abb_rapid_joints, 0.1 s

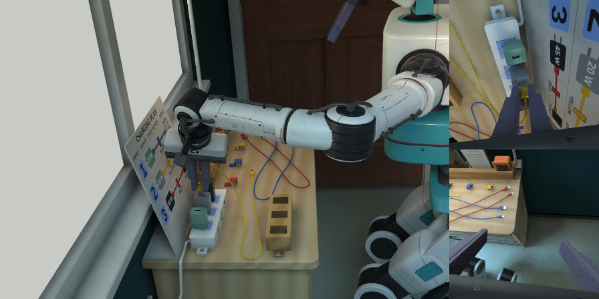R joints 117 81 -63 137 -65 95 -125, 327 -250 277, 46 23 -85, 19 -97 -17, 128. L joints 99 73 -94 80 112 -80 107, 515 419 109, 22 -36 -91, 97 21 15, 15. Torso joints 236. Camera 34 1361 709, 36 -82 -44, -93 -35 -10
T_ROB_R: MoveAbsJ [116.6,80.7,-63.5,136.7,-64.7,95.2,-124.9], vmax, fine, tool0;
T_ROB_R: g_MoveTo 128.0;
T_ROB_L: MoveAbsJ [98.9,72.7,-93.8,80.0,111.5,-79.7,107.2], vmax, fine, tool0;
T_ROB_L: g_MoveTo 14.6;
Set_torso [235.7];

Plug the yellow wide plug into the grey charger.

T_ROB_L: MoveAbsJ [98.6,72.7,-93.8,80.1,111.8,-79.5,107.3], vmax, fine, tool0;
T_ROB_L: g_MoveTo 0.1;
